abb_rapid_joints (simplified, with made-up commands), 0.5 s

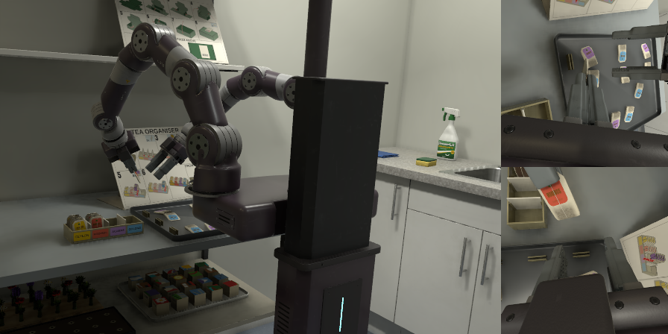R joints -17 39 30 61 62 45 -125, 557 109 157, 13 69 -71, 98 4 21, 50. L joints 20 23 24 97 66 44 96, 519 202 183, 40 -53 -75, -31 -85 44, 1. Torso joints 695. Base. Camera -887 774 475, 79 -58 -18, -58 -81 5
T_ROB_R: MoveAbsJ [-17.1,38.7,30.4,61.4,61.9,44.8,-124.8], v10, fine, tool0;
T_ROB_R: g_MoveTo 50.1;
T_ROB_L: MoveAbsJ [19.6,23.0,23.9,96.6,65.6,44.1,95.9], v10, fine, tool0;
T_ROB_L: g_MoveTo 1.3;
Set_torso [695.3];
Set_base [0.0,0.0,0.0];

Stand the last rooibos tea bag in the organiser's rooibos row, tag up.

T_ROB_R: MoveAbsJ [-21.6,47.2,15.3,64.2,24.7,45.4,-47.2], v150, fine, tool0;
T_ROB_L: MoveAbsJ [22.2,20.3,20.4,97.0,26.7,43.2,80.5], v200, fine, tool0;
T_ROB_L: g_MoveTo 0.0;
